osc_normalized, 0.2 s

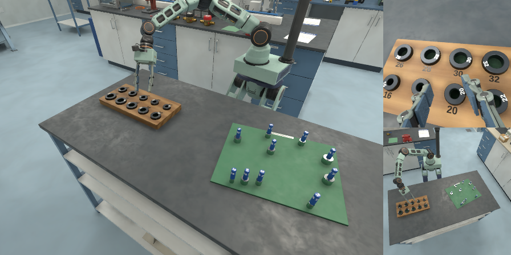R 643 -286 94, 51 32 -80, 53 -85 0, 53. Base. Camera 1169 498 617, -57 -50 -65, -66 75 -1

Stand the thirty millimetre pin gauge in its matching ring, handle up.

[-0.030, 0.225, 0.099, -0.011, 0.018, -0.002, 0.23, 0.000, 0.000, 0.000]
